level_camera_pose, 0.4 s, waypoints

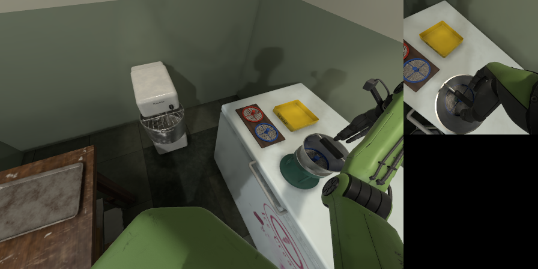R 490 444 296, -41 90 -16, 78 43 45, 52, tips 15 13 124, 21 80 125, 4 80 125, -12 81 122. Base. Camera 735, 0 82 57, 100 0 0
R623611324459590484578543545052t500500500i500500500m500500500r500500500 B500500500

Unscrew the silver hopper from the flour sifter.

R619627319456582462563557552052
